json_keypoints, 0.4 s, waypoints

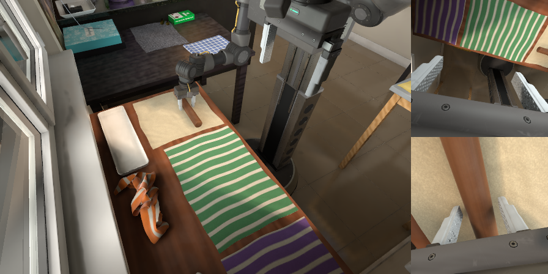R 427 -209 826, 7 0 -100, 100 -7 7, 58. L 474 364 1368, 0 0 -100, 0 -100 0, 110. Camera 783 602 1606, -32 -57 -76, -86 51 -1
{"right": {"points": [418.8, -208.8, 946.1, 388.6, -206.5, 823.8, 465.7, -212.0, 829.1]}, "left": {"points": [473.8, 364.3, 1488.3, 473.8, 299.2, 1368.3, 473.8, 429.2, 1368.3]}}

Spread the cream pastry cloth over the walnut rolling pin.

{"right": {"points": [410.1, -209.1, 981.6, 387.3, -206.7, 857.6, 464.0, -212.3, 867.7]}, "left": {"points": [474.0, 364.3, 1488.3, 474.0, 299.3, 1368.3, 473.9, 429.3, 1368.2]}}
